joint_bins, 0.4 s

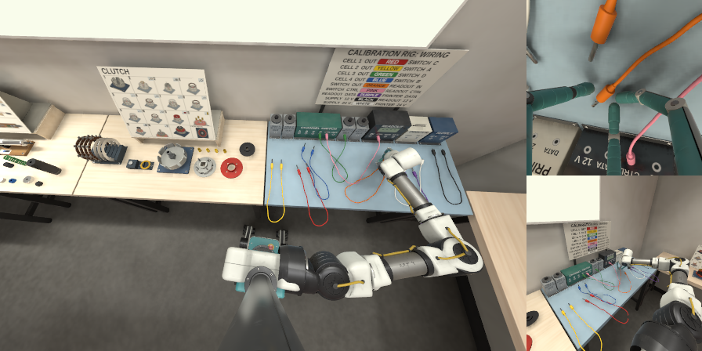R joints 114 79 -122 101 62 -57 -29, 647 -617 20, 47 -25 -85, 48 88 0, 22, tips 0 -36 199, 7 4 200, -7 4 199. Torso joints 285. Base. Camera 111 -4 923, 36 5 -93, 13 -99 -1

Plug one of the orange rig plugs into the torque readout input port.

125 127 128 126 127 131 129 34 128 128 128 130 129 128 128 128 128 128 128 128 128
